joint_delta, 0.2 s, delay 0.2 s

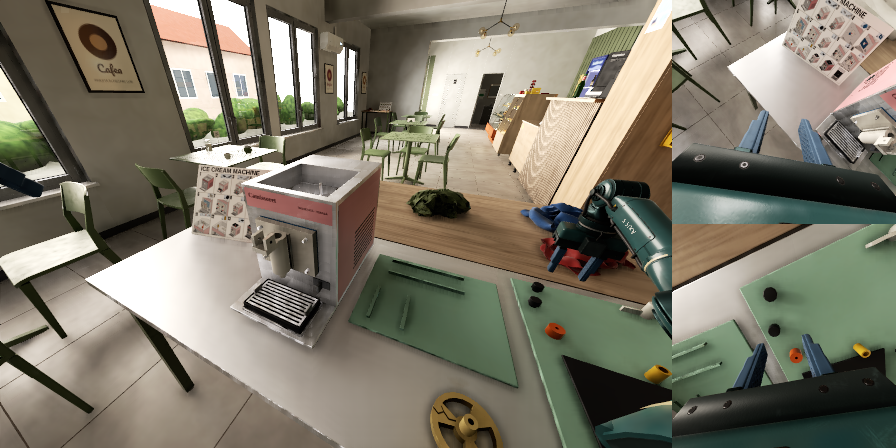R joints 61 63 -26 39 -128 102 10, 422 -685 140, 0 0 -100, -71 -70 0, 50. L joints 147 68 -120 100 -86 76 30, 510 381 412, 64 0 -77, 0 -100 0, 43. Torso joints 377. Base. Camera 117 -18 530, 85 -18 -50, -20 -98 0

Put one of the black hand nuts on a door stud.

R499501501503501501502500 L499500500499500500499500 B487450542
